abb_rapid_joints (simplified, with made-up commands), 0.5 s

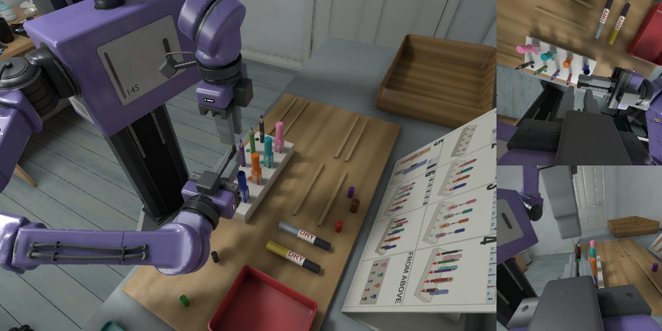R joints 78 51 85 95 19 -77 -83, 446 -45 168, -34 94 0, 94 34 0, 8. L joints 147 -1 51 88 -2 -84 99, 442 -38 231, 0 0 -100, 34 -94 0, 21. Torso joints 658. Base. Camera 773 -312 610, -49 46 -74, 74 67 -7
T_ROB_R: MoveAbsJ [78.5,51.0,84.9,95.4,19.0,-76.7,-83.1], v10, fine, tool0;
T_ROB_R: g_MoveTo 7.9;
T_ROB_L: MoveAbsJ [146.7,-0.8,50.5,88.1,-2.1,-83.9,98.9], v10, fine, tool0;
T_ROB_L: g_MoveTo 20.9;
Set_torso [657.9];
Set_base [0.0,0.0,0.0];

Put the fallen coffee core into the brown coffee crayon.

T_ROB_R: MoveAbsJ [78.4,51.0,84.9,95.4,19.0,-76.7,-83.1], v10, fine, tool0;
T_ROB_R: g_MoveTo 7.4;
T_ROB_L: MoveAbsJ [144.8,-1.5,48.8,91.0,-5.5,-77.2,97.0], v80, fine, tool0;
Set_base [0.1,0.0,0.0];
